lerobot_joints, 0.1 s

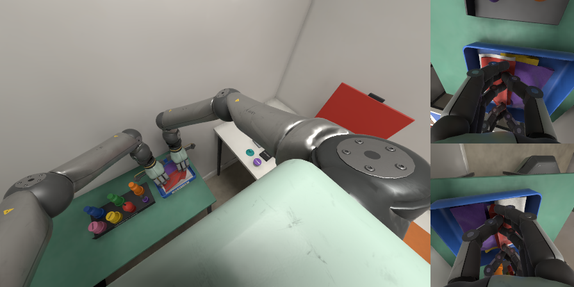R joints 71 12 -108 58 -67 7 -46, 525 -100 50, -21 6 -98, -98 -6 20, 0, tips 0 -7 145, 23 -4 144, 0 8 149, -23 -3 145. L joints 69 1 -107 49 -68 7 -37, 516 11 47, -21 -8 -98, 98 3 -21, 0, tips 0 8 145, 23 3 145, 0 -8 149, -23 4 145. Torso joints 875. Base. Camera 117 -41 811, 48 -32 -82, -55 -83 0
{"right_j1.pos": 71.4, "right_j2.pos": 12.2, "right_j3.pos": -108.0, "right_j4.pos": 57.7, "right_j5.pos": -67.3, "right_j6.pos": 6.9, "right_j7.pos": -45.8, "right_grip.pos": 0, "right_thumb_x.pos": 0.0, "right_thumb_y.pos": -7.4, "right_thumb_z.pos": 145.5, "right_index_x.pos": 23.0, "right_index_y.pos": -4.3, "right_index_z.pos": 144.4, "right_middle_x.pos": 0.0, "right_middle_y.pos": 7.7, "right_middle_z.pos": 148.7, "right_ring_x.pos": -23.0, "right_ring_y.pos": -2.8, "right_ring_z.pos": 145.3, "left_j1.pos": 69.4, "left_j2.pos": 0.9, "left_j3.pos": -106.6, "left_j4.pos": 49.4, "left_j5.pos": -68.0, "left_j6.pos": 6.7, "left_j7.pos": -37.5, "left_grip.pos": 0, "left_thumb_x.pos": 0.0, "left_thumb_y.pos": 7.8, "left_thumb_z.pos": 144.8, "left_index_x.pos": 23.0, "left_index_y.pos": 2.9, "left_index_z.pos": 144.8, "left_middle_x.pos": 0.0, "left_middle_y.pos": -7.8, "left_middle_z.pos": 148.8, "left_ring_x.pos": -23.0, "left_ring_y.pos": 3.7, "left_ring_z.pos": 145.0, "t1.pos": 875.3, "forward.pos": 0.0, "left.pos": 0.0, "turn_left.pos": 0.0}

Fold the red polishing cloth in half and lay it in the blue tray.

{"right_j1.pos": 72.4, "right_j2.pos": 13.8, "right_j3.pos": -107.0, "right_j4.pos": 61.3, "right_j5.pos": -68.2, "right_j6.pos": 5.6, "right_j7.pos": -43.6, "right_grip.pos": 0, "right_thumb_x.pos": 0.0, "right_thumb_y.pos": 3.4, "right_thumb_z.pos": 140.2, "right_index_x.pos": 23.0, "right_index_y.pos": -4.0, "right_index_z.pos": 144.5, "right_middle_x.pos": 0.0, "right_middle_y.pos": -2.7, "right_middle_z.pos": 144.6, "right_ring_x.pos": -23.0, "right_ring_y.pos": -3.6, "right_ring_z.pos": 144.9, "left_j1.pos": 70.4, "left_j2.pos": 2.5, "left_j3.pos": -105.5, "left_j4.pos": 53.2, "left_j5.pos": -69.1, "left_j6.pos": 5.7, "left_j7.pos": -35.7, "left_grip.pos": 0, "left_thumb_x.pos": 0.0, "left_thumb_y.pos": 0.2, "left_thumb_z.pos": 141.4, "left_index_x.pos": 23.0, "left_index_y.pos": 3.0, "left_index_z.pos": 144.8, "left_middle_x.pos": 0.0, "left_middle_y.pos": 2.4, "left_middle_z.pos": 144.4, "left_ring_x.pos": -23.0, "left_ring_y.pos": 4.1, "left_ring_z.pos": 145.1, "t1.pos": 866.5, "forward.pos": 0.0, "left.pos": 0.1, "turn_left.pos": 0.0}
